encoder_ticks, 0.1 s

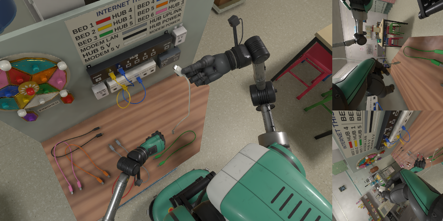R joints 101 32 -31 97 104 -76 154, 463 -3 596, 2 96 28, 41 24 -88, 0, tips 17 36 125, 16 58 126, 7 45 62, -10 43 56, -22 42 51. L joints 40 65 -25 133 -80 53 102, 433 90 182, 61 -35 -71, 40 91 -10, 17, tips 15 -24 124, 15 -69 126, 7 -44 74, -10 -40 66, -22 -39 59. Torso joints 191. Base. Camera 237 261 1099, 28 -29 -92, -55 -83 9
3192,2411,1697,3153,3230,1179,3805,0,17,36,125,16,58,126,7,45,62,-10,43,56,-22,42,51,2501,2787,1762,3566,1134,2650,3209,17,15,-24,124,15,-69,126,7,-44,74,-10,-40,66,-22,-39,59,191,0,0,2048

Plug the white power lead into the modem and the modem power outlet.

3192,2411,1697,3153,3230,1179,3804,0,18,51,120,18,43,120,7,45,62,-10,43,56,-21,42,51,2503,2723,1678,3608,1009,2615,3239,17,15,-25,124,15,-69,126,7,-44,74,-10,-40,65,-21,-39,59,191,0,0,2048
